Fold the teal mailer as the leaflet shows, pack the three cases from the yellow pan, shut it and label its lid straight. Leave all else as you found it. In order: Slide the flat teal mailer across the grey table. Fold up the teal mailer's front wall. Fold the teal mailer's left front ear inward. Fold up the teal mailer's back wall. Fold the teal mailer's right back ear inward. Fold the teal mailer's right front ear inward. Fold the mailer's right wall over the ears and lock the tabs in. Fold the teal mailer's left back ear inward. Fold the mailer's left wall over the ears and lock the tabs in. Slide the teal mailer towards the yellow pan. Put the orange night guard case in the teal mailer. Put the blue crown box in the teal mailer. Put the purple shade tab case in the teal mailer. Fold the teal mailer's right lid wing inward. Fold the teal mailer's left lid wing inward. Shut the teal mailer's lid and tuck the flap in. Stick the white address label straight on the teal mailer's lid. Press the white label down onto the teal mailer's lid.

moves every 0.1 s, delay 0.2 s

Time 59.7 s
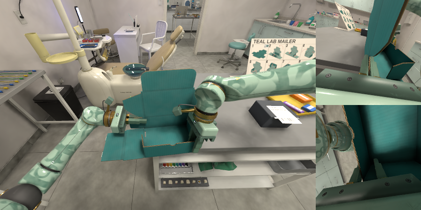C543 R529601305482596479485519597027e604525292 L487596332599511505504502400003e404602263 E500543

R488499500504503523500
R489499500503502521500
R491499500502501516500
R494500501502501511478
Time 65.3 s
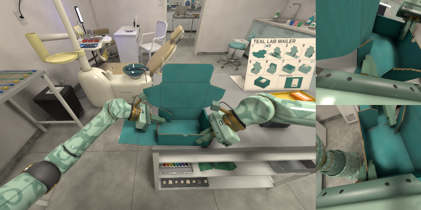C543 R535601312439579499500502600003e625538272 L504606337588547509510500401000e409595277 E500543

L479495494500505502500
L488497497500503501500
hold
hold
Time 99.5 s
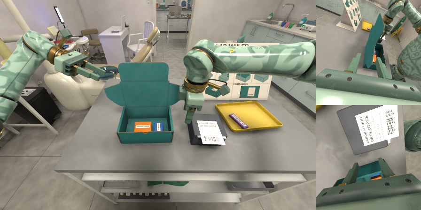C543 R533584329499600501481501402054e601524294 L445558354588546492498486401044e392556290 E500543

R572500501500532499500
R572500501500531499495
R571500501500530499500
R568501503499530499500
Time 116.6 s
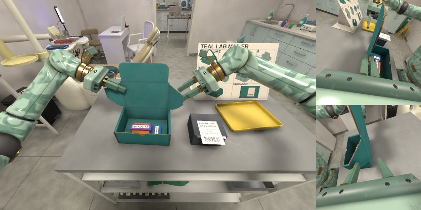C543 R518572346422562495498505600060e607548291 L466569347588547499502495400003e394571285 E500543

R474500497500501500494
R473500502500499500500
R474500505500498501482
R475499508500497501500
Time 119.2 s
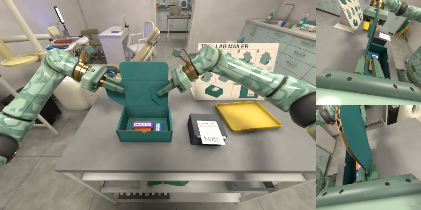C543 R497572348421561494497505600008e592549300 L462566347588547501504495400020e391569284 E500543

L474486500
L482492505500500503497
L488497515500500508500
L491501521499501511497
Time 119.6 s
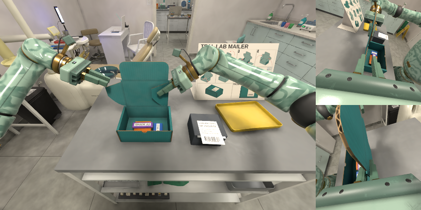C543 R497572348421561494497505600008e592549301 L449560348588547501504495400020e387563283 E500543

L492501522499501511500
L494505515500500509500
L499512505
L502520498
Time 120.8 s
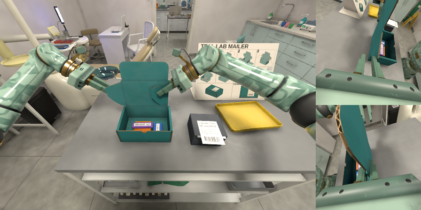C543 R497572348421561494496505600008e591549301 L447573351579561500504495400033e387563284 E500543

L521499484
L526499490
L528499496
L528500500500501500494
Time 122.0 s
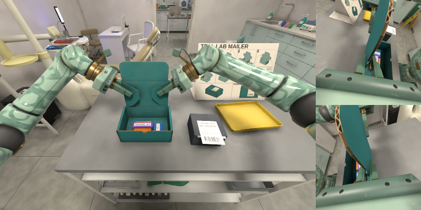C543 R497572348421561494496505600008e592549300 L472573347579562499503495400016e397568289 E500543

hold
L500499499500500500495
hold
hold
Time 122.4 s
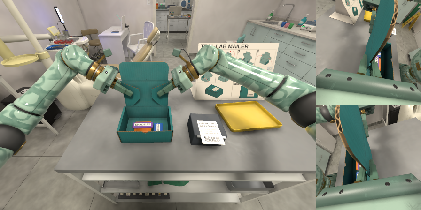C543 R497572348421561493496505600008e591549301 L472573347579562500504495400009e397568289 E500543

hold
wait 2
R500500497505502500500e508497496 L500500496505499500500e498508494
R500500493511502500500 L500501493511499500500
R500502489517501500500 L501502489517499500500
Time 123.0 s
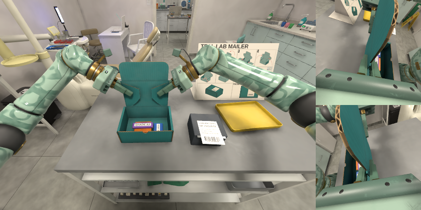C543 R497572348421561494495505600008e593548300 L472573347579562499503495400008e396569288 E500543

R500503487520501500500 L501503487521499500500
R500504486522501500500 L501505486522499500500
R500505486522501500500 L501506487522499500500
R500506487521500500500 L501507488521499501500
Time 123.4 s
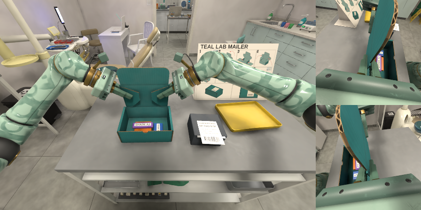C543 R497573343421560511496478598008e601550295 L472574342579560516503522403008e391575280 E500543

R499506488520500501500 L501508489520499501500
R499505489515500501500 L501507491516499500500
R499503491510500501500 L501505493510499500510
R499501495505500501500 L501503497505499500500
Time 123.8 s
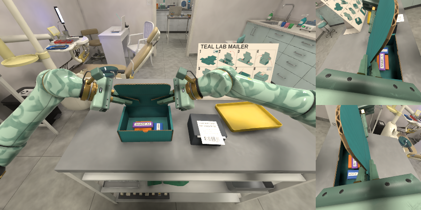C543 R498575339421553530497448586008e607552291 L472576337578553534502552414008e386581271 E500543

hold
L500500500
hold
hold
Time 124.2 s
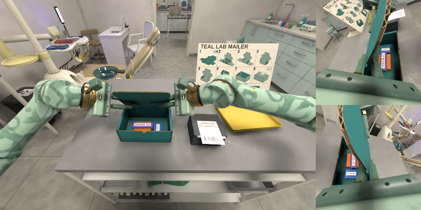C543 R497576337420551533498443582008e608553290 L473577336578550538503557418018e385582269 E500543

L499499499500500500506
L492496494e495501494
L482490489500500500503
L472483484
L467475483499500499505
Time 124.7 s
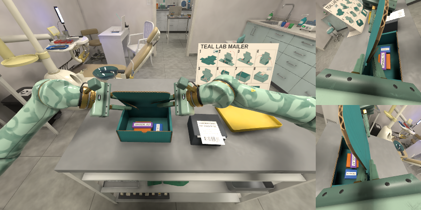C543 R497575337420551533498443582008e608553290 L470576334578550538503557418027e383581266 E500543

L474467490492500499500
L485460501485501500505
L494458509481501500500
L497459510481500500503
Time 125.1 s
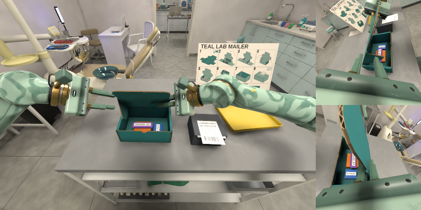C543 R497575337420551533498443582008e608553290 L459564330578553534504550414037e377571266 E500543

L498467507484500500500
L501477505489500499500
L513490503492500499500
L525499501492500500504
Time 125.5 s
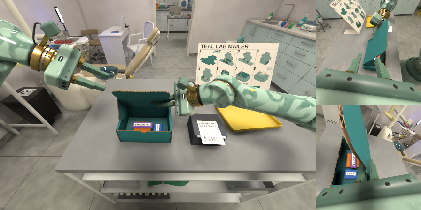C543 R497575337420551533498443582008e608553290 L457550333578559520503529404040e380562276 E500543

L534504499492500500500
L538504498492500500500e526505521
L533503499492500500500
L526503498494500500503
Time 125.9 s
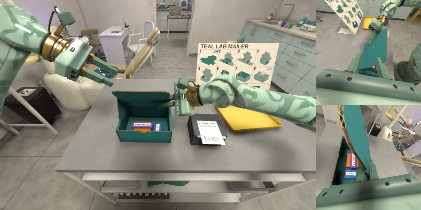C543 R497575337420551533498443582008e608553290 L469548334579561511503514401044e389560287 E500543

L519508491496500500500
L513515484498500500510
L507522482496500500500
L502527486494500499508
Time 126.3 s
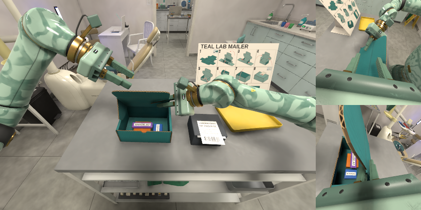C543 R497575337420551533497443582008e608553290 L479551331578562506502506400057e394563289 E500543

L501532495492500500500
L500533502492500500500
L500529508493500500500
L500524510496500500489
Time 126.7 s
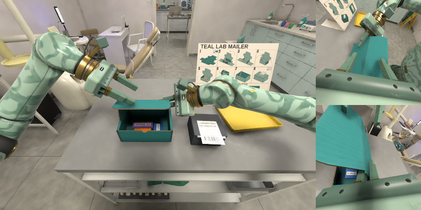C543 R498576337421551533497443582008e608553290 L480561327579561501503498400065e393569286 E500543

L500516508503500501500
L500509505510499501482
L499506503512499501500
L499505503511500500500
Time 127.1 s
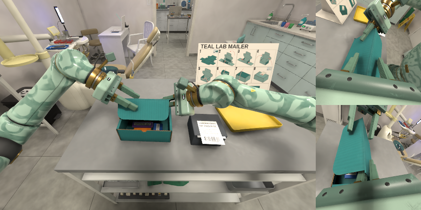C543 R497576337421551533497443582008e608553290 L480571330579561498502494400043e393573284 E500543

L499505504
L500504503503500501500
hold
hold
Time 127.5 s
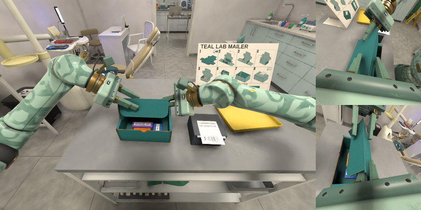C543 R497576337421551533498443582008e608553290 L480572331579561506503506400039e392574283 E500543

hold
R500502497505499500500 L499505498505500500500
R500504495510499500500 L500508495510500501500e495511489
R500505493512500500500 L500510493512499501500
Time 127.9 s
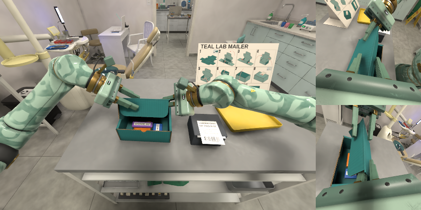C543 R497576337420551533498442582008e608553289 L480572331579561507502508400039e392574282 E500543

R500506493513500500500 L500511492514500501500
R499507492514500501500 L500513492515500501500
R499507492513499501500 L500513493514500501500
R499507493513499501500 L500513494514500501500
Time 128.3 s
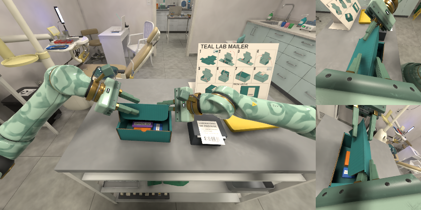C543 R498578335420543543498427568008e610560286 L480576328578559519503527404039e389579276 E500543

R499507494513499500500 L500513495514500501500
R499506494511500500500 L500512496512500500500
R499505496509500501500e499520490 L500510497509500500500
R499502497505499501500e499514493 L500507498505500501500
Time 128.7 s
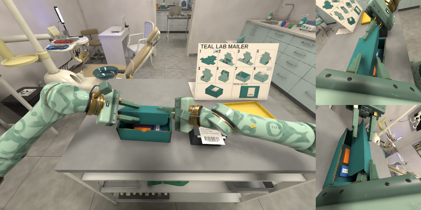C543 R498582332420533551498415552008e611569281 L480581326578554531503546411039e386583268 E500543

hold
hold
R499499499500500500510
hold
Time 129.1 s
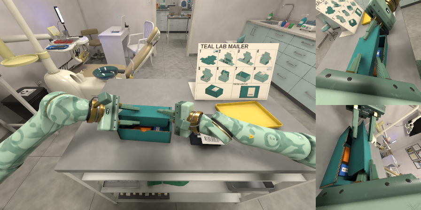C543 R498583331420529553498411546008e611572279 L480582325578552535503552415040e385584266 E500543

hold
R500500500 L500501501500500500500
hold
hold
R502499499
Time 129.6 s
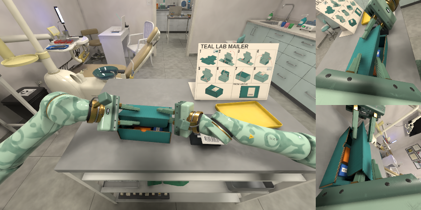C543 R498582331420529553498411546018e611572280 L481582325578552535503553415040e385585266 E500543

R510496493e509501489
R521492486e517501478
R532486479e527495469
R536481476499500501500e532483466 L500501499499500501500
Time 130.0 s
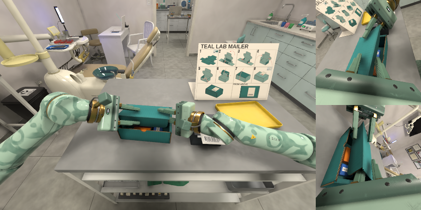C543 R501582329420529552498411546018e614572275 L481583325578552535503552415040e385585266 E500543

R526473483495500503500e524475479 L500502497495501502500
R513470493489502505503 L501503495491502503505
R508480499478504509500 L502504493487503503500
R509493500469505514500 L503504491485504504512
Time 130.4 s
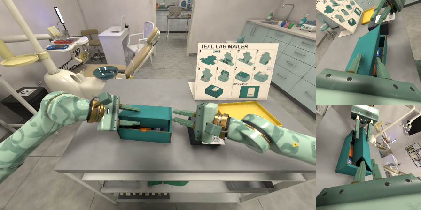C543 R513572322419529551501414551018e624564266 L481583324578555531501549413040e385583268 E500543

R511500500464506517500 L503504490484504504500
R511501499461507518500 L502504491483503503509
R511500499460507517500 L501505493483502502500
R510499499460507518503 L501505494483501502505
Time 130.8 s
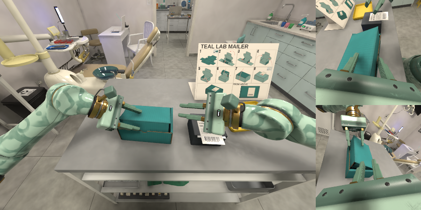C543 R517569321417535543521449583021e627560264 L482585320576564514494528404065e388580274 E500543

R511499499460507518500 L500505496484500502500
R511499499460507518500 L500505497485500501500
R510498499460508518500 L500506498487500501500
R511499500461509517500 L500506499490500501500
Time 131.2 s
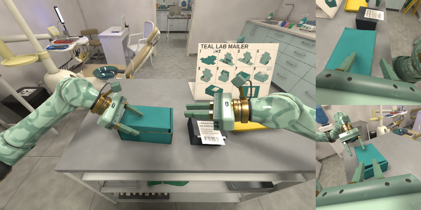C543 R522569321411534530536512593024e628561260 L482587318574567497493504400070e390579277 E500543

R511499501461510516500
R511498501460510516500 L500499500498500500500
R511498500460510516500 L500488500
R511499501461510516503e505494491 L500477500500500500497e503493508
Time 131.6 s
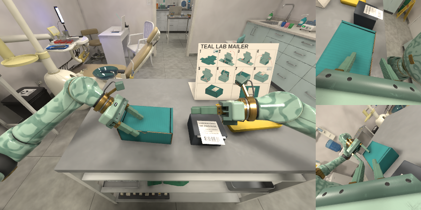C543 R527568322407527524536570561024e630561257 L482589318574567489493492401070e392579279 E500543

R511498501461510516500 L498475501
R511498502461511516500 L493480506501500501476
R512498502461511516500 L483487515503500501500
R512498502461511517500 L473492523504500501471
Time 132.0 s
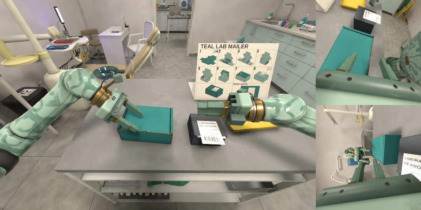C543 R532568322405519524520598504027e632559253 L481581319574567489493491401053e392575282 E500543

R511498502462511518500 L467494529504500502500
R511499502461511519503 L465494531504500502485
R512499503462511519500 L471495526504500502500
R513499503462511519500 L478496519503500502500
